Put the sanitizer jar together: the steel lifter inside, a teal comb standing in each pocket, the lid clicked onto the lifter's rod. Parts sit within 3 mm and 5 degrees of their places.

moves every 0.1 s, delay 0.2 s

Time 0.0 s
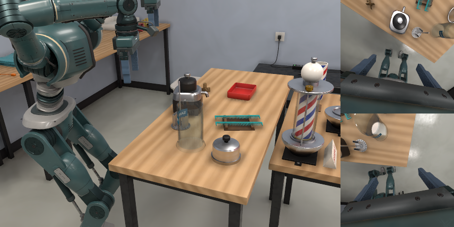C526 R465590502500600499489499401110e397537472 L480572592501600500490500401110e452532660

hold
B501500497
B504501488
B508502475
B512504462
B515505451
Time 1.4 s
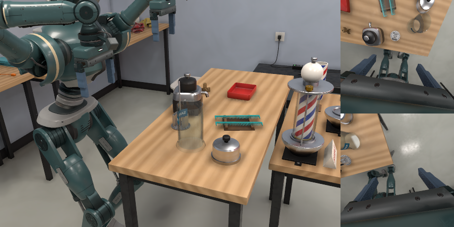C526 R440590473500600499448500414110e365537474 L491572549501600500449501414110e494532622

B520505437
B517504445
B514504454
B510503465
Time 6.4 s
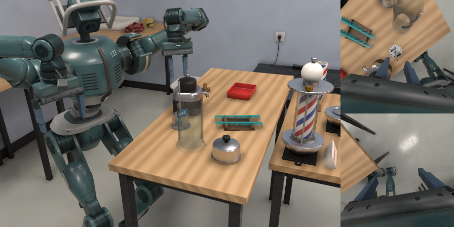C526 R419610462500600499428499431110e347556482 L503611556505598482402501479038e527572634

L500520499
L500520499500500500493
L500517499
L500513499
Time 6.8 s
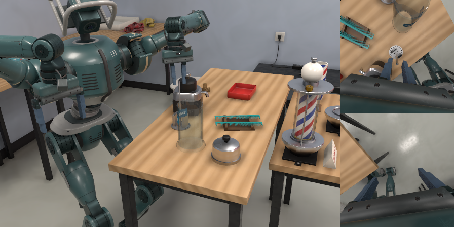C526 R419610462500600499428499431110e347556482 L503620556505598482402501479020e529575634

L500507500
hold
hold
L500499500500500500480
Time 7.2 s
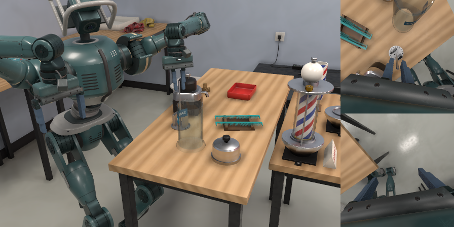C526 R419610462500600499428499431110e347556482 L503623555505598482402501479020e529577634

hold
hold
hold
hold
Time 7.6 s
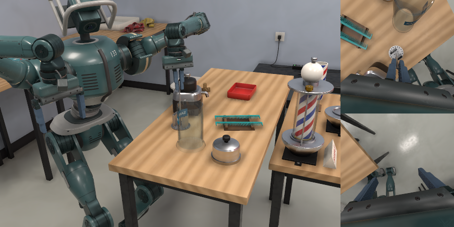C526 R419610462500600499428499431110e347556482 L503623555505598482402501479006e529577634

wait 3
L500494500
L500485500
L501473499
L501462496e494483495
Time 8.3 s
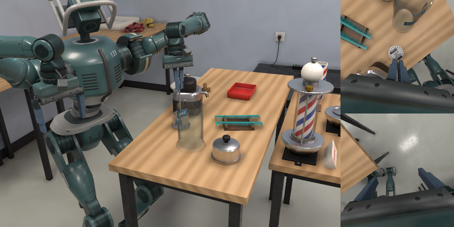C526 R419610462500600499428499431110e347556482 L503620556505598482402501479005e529576634

L502452490e492476488
L504445484e492474481
L505442480500499500500e491473476
L505441479e488472474
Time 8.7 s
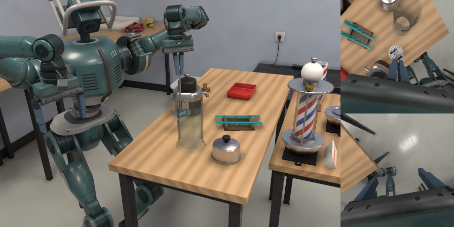C526 R419610462500600499428499431110e347556482 L504601552505598483402501479005e526567629

L506441477499499499500e486473471
L507447472499499499500e485475466
L510466459e486481458
L513487448499498500500e487489452
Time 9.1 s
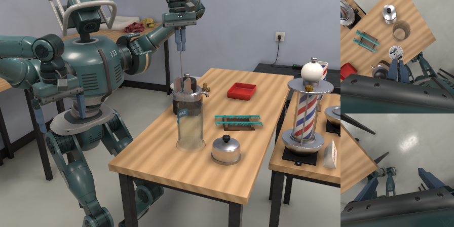C526 R419610462500600499428499431110e347556482 L506576542505598483402501478005e520556617

L514505449e492498456
L512514458500498499500e495503465
L508515472e497504477
L505511482
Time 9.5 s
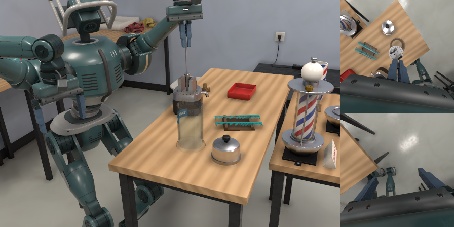C526 R419610462500600499428499431110e347556482 L510575522505598483403501476005e515553598

L503505491499499500500
hold
hold
hold
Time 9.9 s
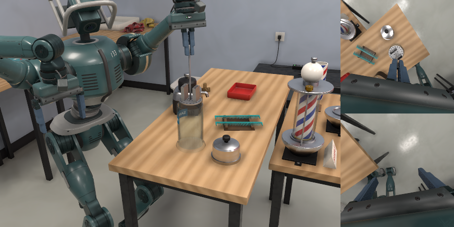C526 R419610462500600499428499431110e347556482 L511578516506598483403501475005e514554595

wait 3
L499505500
L498511500
L499520500
L500527500
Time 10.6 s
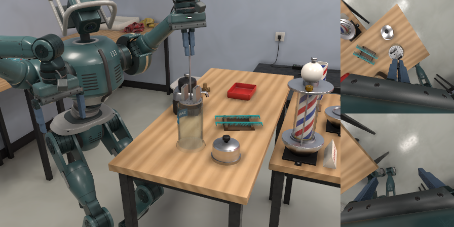C526 R419610462500600499428499431110e347556482 L511580516506598482403501475005e515555595

L500532500500500501500
L500534500
L500535500e509511505
L499535500e507509504
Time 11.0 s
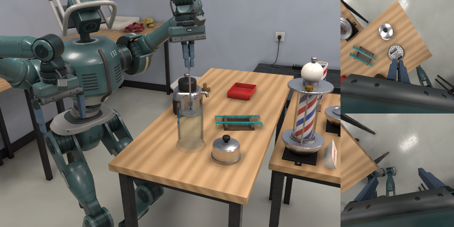C526 R419610462500600499428499431110e347556482 L511592516505598482403501475005e520560597

L500535500
L500534500
L500530500
L500524500
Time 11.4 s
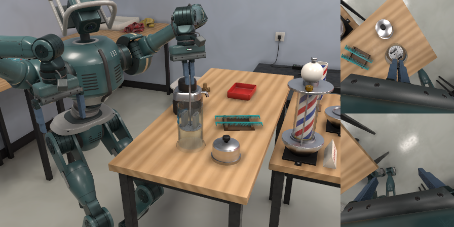C526 R419610462500600499428500431110e347556482 L511607516505598482403500475005e524565599

L500518500
L500514501
L500511501
L500509500
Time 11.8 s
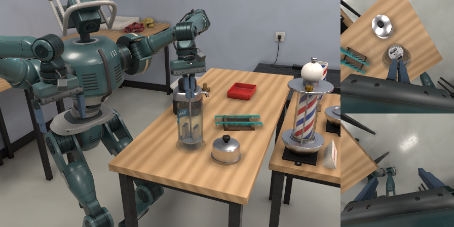C526 R419610462500600499428499431110e347556482 L511617516505598482403500475005e526569599

L500505500
hold
hold
L500501500500500500513
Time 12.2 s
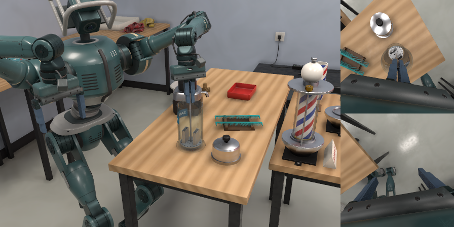C526 R419610462500600499428499431110e347556482 L511620516505598482403500475005e526570599

hold
hold
hold
L500496500
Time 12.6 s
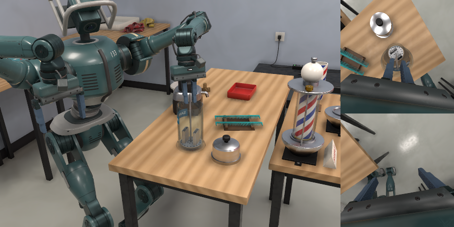C526 R419610462500600499428499431110e347556482 L511620516505598482403500475018e526570599

L500489501
L499478502
L499467503e493485502
L509467509501495501505e494486508
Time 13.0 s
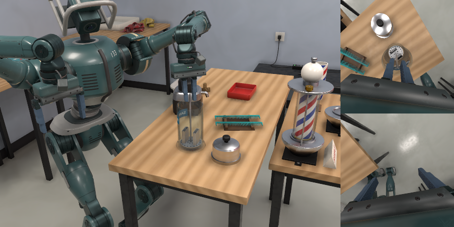C526 R419610462500600499428499431110e347556482 L511615517505598482403500475018e525569599

L527478520502486503500e500494516
L543495529503479504508e506503523
L550509533504475505500e508509524
L550521534505474505506e509514523
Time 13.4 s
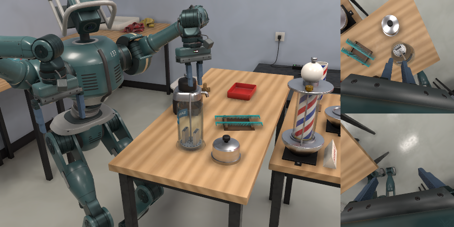C526 R419610462500600499428500431110e347556482 L521606524504599485409498458030e525566605

L548528533504474505500e509517521
L548532532504475504506e508517519
L547533532504476504500
L546534531504476504505
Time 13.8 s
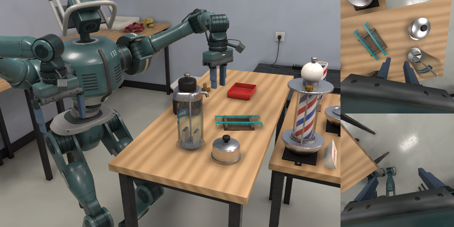C526 R419610462500600499428500431110e347556482 L542617537501600492432495427042e529572615

L545535531504476504500
L545535530504477504500
L545535530504477504500
L541534528503478504500e505515495
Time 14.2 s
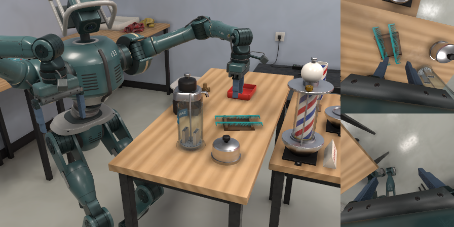C526 R419610462500600499428499431110e347556482 L562631549496600498461496408047e532580618

L536530524503481503500
L528523518502486502500
L519516512502490501500
L511509507501494500500
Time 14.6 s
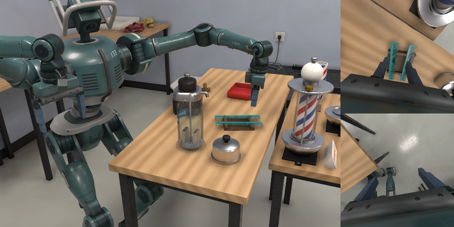C526 R419610462500600499428499431110e347556482 L578644559490599500489499401047e534587615

hold
hold
L500500500500500500500
hold
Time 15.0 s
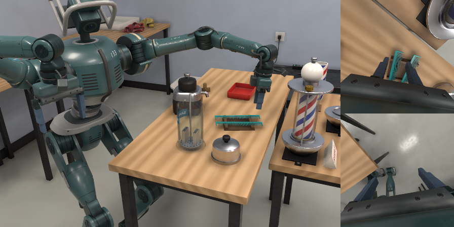C526 R419610462500600499428499431110e347556482 L581647561490599501494500400047e534588614

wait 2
L500504499
L500510498
L500516498
L500520498500500500497
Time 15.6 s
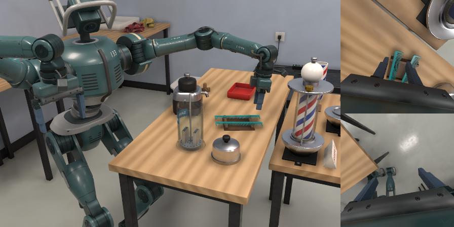C526 R419610462500600499428499431110e347556482 L581649561489599501494500400047e534589614

L499521499500500500497
L499520499
L499516500
L500513500
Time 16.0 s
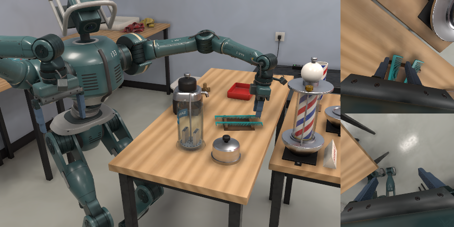C526 R419610462500600499428499431110e347556482 L581657560489599501494500400044e535593613

L500507500
hold
hold
L500500500500500500460
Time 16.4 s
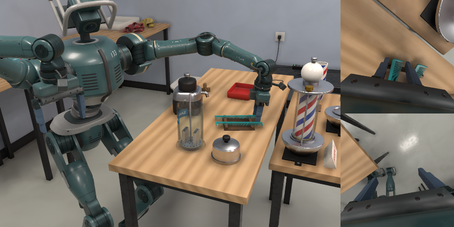C526 R419610462500600499428499431110e347556482 L581661560489599501494500400044e535595613

L500500500500500500460
L500500500500500500460
hold
hold
hold
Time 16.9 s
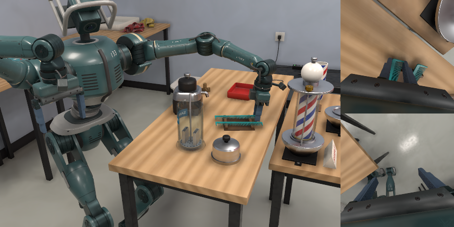C526 R419610462500600499428499431110e347556482 L581661560489599501494500400028e535595613

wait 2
L500494500
L500486500
L497475498500500498500
L493467495499501495500
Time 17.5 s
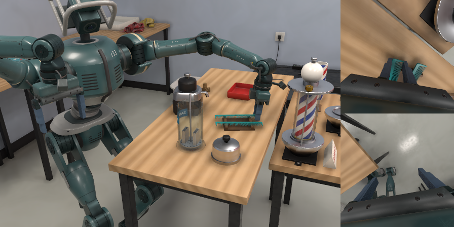C526 R419610462500600499428499431110e347556482 L581658560490599500494500400028e535593613

L486458488498503490500e495474518
L479453482497503485500e492470523
L475450478496503481500e491471521
L474449478495504480500
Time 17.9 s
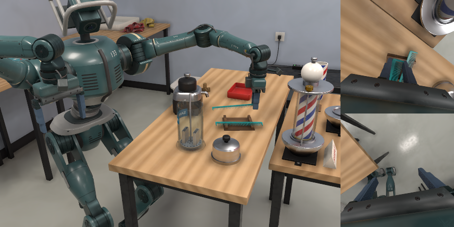C526 R419610462500600499428499431110e347556482 L575641555504600498491498400028e533583621

L474449477496504480500
L474448477496504481500
L473448477496504481500
L473448477496504480500e488474496
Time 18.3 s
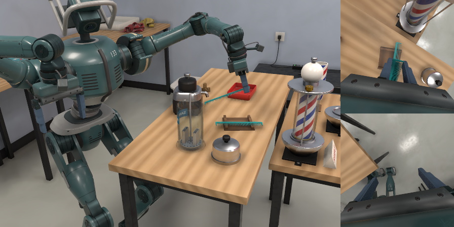C526 R419610462500600499428499431110e347556482 L564619546533594489485494401028e529573626

L472448476496504480500e486471492
L472448476495504479500
L472448477495504479500
L471448476496504479500
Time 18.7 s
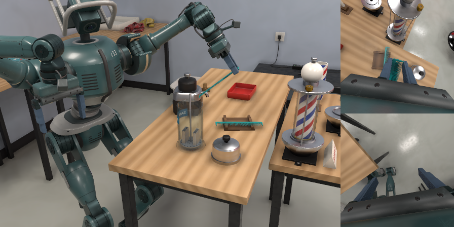C526 R419610462500600499428499431110e347556482 L551596537559578480477492403028e524562623

L471447476496504479500
L469448475495504479500e477472482
L466455473495505476500e475473479
L462465470495505473500e474476475
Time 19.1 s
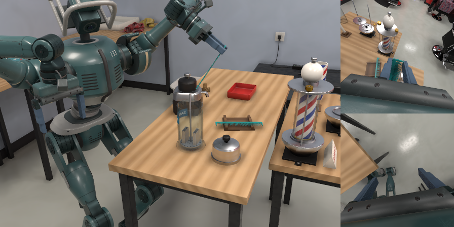C526 R419610462500600499428499431110e347556482 L538574527578555470469493405028e515550616

L462482471494505474500e477482472
L466495475495505477500e480487471
L475501482496503483500
L484501488498502489500
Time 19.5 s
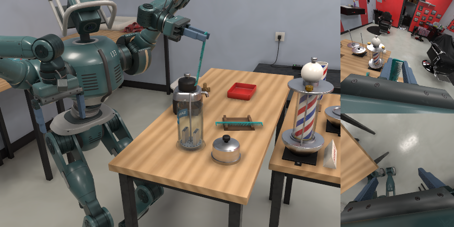C526 R419610462500600499428499431110e347556482 L522565516590520461460497408028e505542605

L492501494499501495500
L498501498
hold
hold
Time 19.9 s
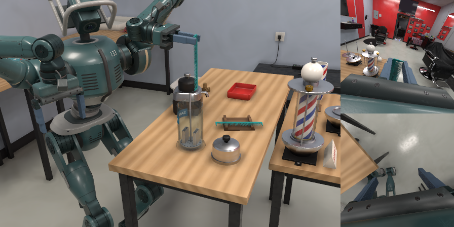C526 R419610462500600499428499431110e347556482 L517565513591510459459499409028e502541600

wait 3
L500505501
L500512501
L500523501500501500500
L499533501
L499538500
